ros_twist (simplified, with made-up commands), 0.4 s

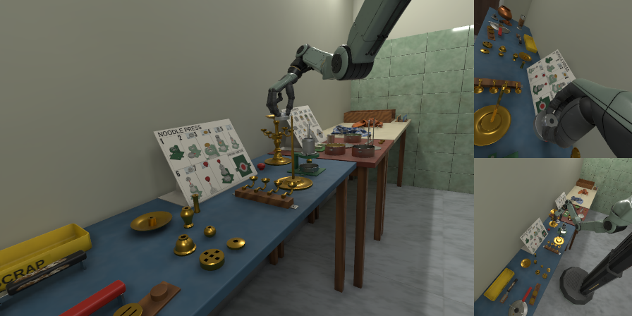R 637 -271 286, 1 1 -100, 59 80 1, 26, tips 20 29 149, 31 74 150, 8 75 150, -14 51 67. Base. Camera 10 646 357, 69 -69 -23, -72 -69 -8

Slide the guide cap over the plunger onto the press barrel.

twist: {linear: {x: -0.106, y: -0.195, z: -0.023}, angular: {x: -0.03, y: 0.02, z: 0.39}}
gripper: {position: 0.011}
thumb: {thumb_x: 0.000, thumb_y: 0.000, thumb_z: 0.000}
index: {index_x: 0.000, index_y: 0.000, index_z: 0.000}
middle: {middle_x: 0.000, middle_y: 0.000, middle_z: 0.000}
ring: {ring_x: 0.000, ring_y: 0.000, ring_z: 0.000}
cmd_vel: {linear: {x: 0.000, y: 0.000}, angular: {z: 0.000}}
